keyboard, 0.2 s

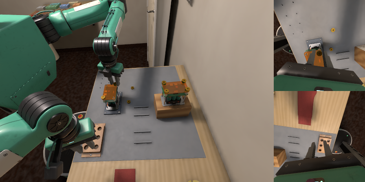R -190 418 138, 1 100 1, -94 1 -34, 28. L -146 473 479, 0 100 1, 94 0 -35, 27. Base. Camera 592, -5 75 66, 100 7 0

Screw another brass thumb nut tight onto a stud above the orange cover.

-
